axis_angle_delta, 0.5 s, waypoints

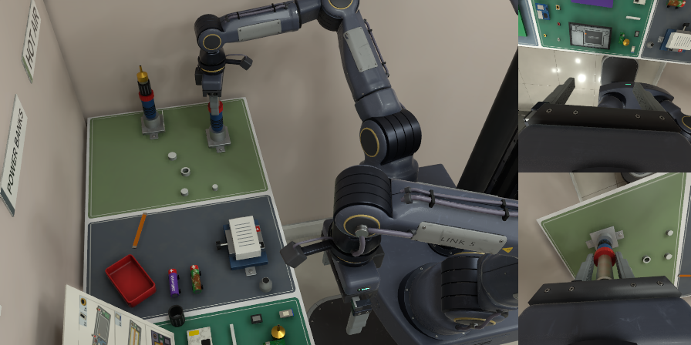R 427 -490 128, 0 0 -100, 23 97 0, 39. L 332 216 335, 0 0 -100, 0 -100 0, 110. Base. Camera 538 574 1059, -14 -65 -75, -98 21 0

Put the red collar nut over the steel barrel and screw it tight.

right position: 0.0 0.0 -0.1; rotation: 0.00 0.00 -1.00 30.8; gripper: 3.3
left position: 0.0 0.0 0.0
base: 0.0 0.0 0.0
